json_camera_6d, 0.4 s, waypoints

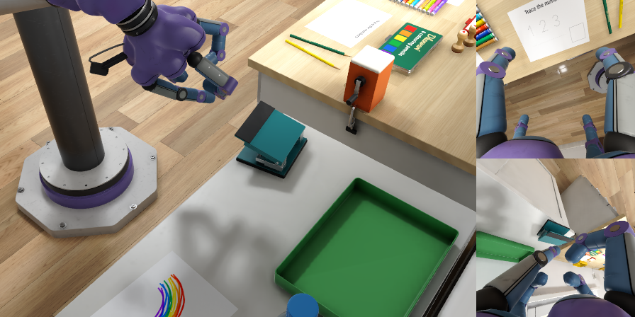R -51 -107 878, 47 48 74, 53 -82 20, 14, tips 0 0 179, 34 0 132, 0 34 132, -34 0 132. L 226 -560 1405, -1 69 72, -27 70 -67, 195, tips 0 110 179, 110 0 179, 0 -110 179, -110 0 179. Camera 720, 1 -69 -72
{"right": {"position": [-0.051, -0.107, 0.878], "rotation": [-0.703, -0.304, 0.644, 0.535, -0.822, 0.196], "gripper": 0.014, "thumb": [0.000, 0.000, 0.179], "index": [0.034, 0.000, 0.132], "middle": [0.000, 0.034, 0.132], "ring": [-0.034, 0.000, 0.132]}, "left": {"position": [0.226, -0.560, 1.405], "rotation": [0.963, 0.199, -0.179, -0.268, 0.697, -0.665], "gripper": 0.195, "thumb": [0.000, 0.110, 0.179], "index": [0.110, 0.000, 0.179], "middle": [0.000, -0.110, 0.179], "ring": [-0.110, 0.000, 0.179]}}

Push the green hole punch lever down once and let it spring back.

{"right": {"position": [0.008, -0.097, 0.913], "rotation": [-0.720, -0.402, 0.566, 0.651, -0.674, 0.349], "gripper": 0.014, "thumb": [0.000, 0.000, 0.179], "index": [0.035, 0.000, 0.132], "middle": [0.000, 0.034, 0.133], "ring": [-0.034, 0.000, 0.132]}, "left": {"position": [0.226, -0.560, 1.405], "rotation": [0.964, 0.198, -0.179, -0.267, 0.696, -0.667], "gripper": 0.195, "thumb": [0.000, 0.110, 0.179], "index": [0.110, 0.000, 0.179], "middle": [0.000, -0.110, 0.179], "ring": [-0.110, 0.000, 0.179]}}
